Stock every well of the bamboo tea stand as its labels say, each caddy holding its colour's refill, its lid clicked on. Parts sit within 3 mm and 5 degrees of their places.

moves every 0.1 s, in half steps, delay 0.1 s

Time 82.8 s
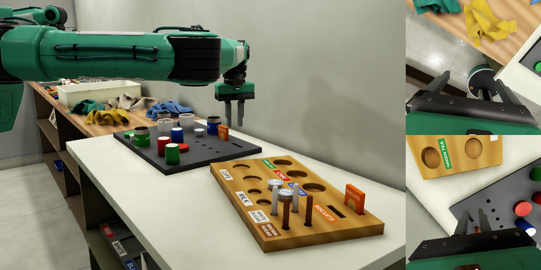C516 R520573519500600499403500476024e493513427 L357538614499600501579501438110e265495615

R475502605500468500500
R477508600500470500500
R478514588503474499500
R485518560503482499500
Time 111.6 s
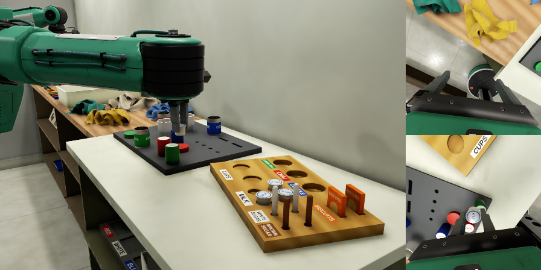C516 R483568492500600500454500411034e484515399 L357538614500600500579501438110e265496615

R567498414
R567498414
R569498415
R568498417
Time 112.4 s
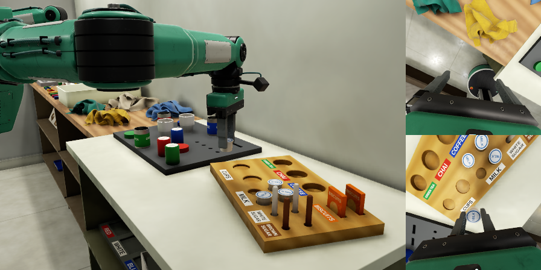C516 R513569456500600500454500411034e467507375 L357538614499600500579501438110e266496615

R553542431
R542554446
R525550468
R510536488
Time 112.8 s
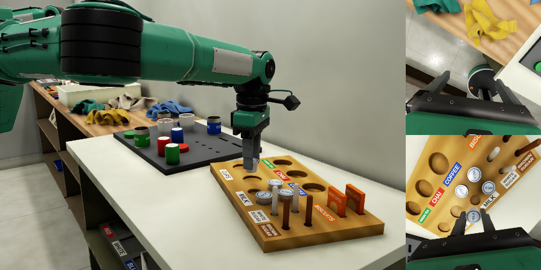C516 R525578441500600500454500411034e464505372 L357538614499600501579501438110e266496615

R501518498
hold
hold
hold
hold
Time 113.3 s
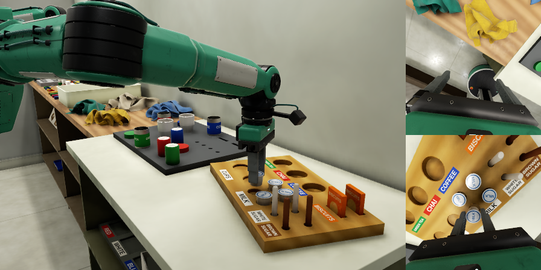C516 R526583439500600500454500411034e465505373 L357538614499600501579501438110e266496615

R496496501
R495496503
hold
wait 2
R495510496
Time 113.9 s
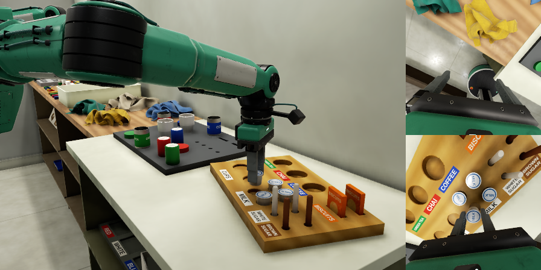C516 R526583440500600500454500411034e465505373 L357538614499600501579501438110e266496615

R494520494
R495524494
R496520499
R497514501
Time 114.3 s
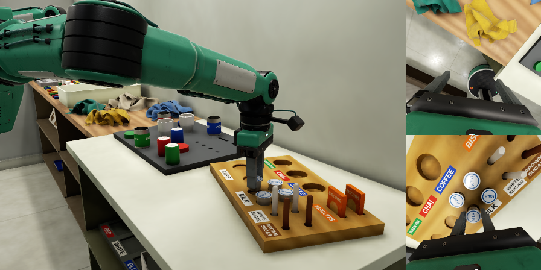C516 R526587439500600500454500411034e465505373 L357538614499600501579501438110e266496615

R498506499
R498502499
R498502499
hold
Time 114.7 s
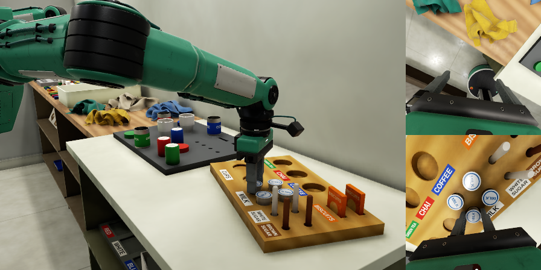C516 R525589439500600500454500411034e466505373 L357538614499600501579501438110e266496615

hold
hold
R498496499500500500509
hold
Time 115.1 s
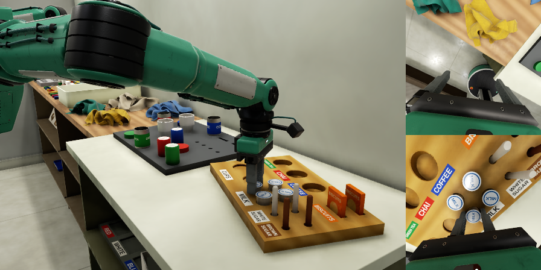C516 R526590439500600500454500411035e466505373 L357538614499600501579501438110e266496615

hold
hold
R496490499
R496476499
R494454506
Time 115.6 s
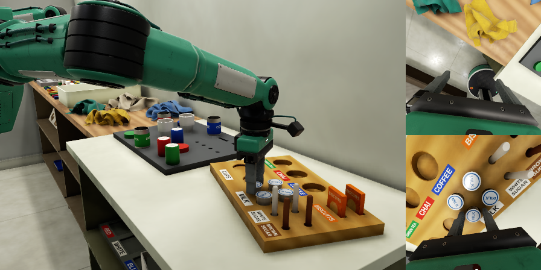C516 R525589439500600500454500411043e466505373 L357538614499600501579501438110e266496615

R488432517e495506494
R477428539
R463440564
R452458585
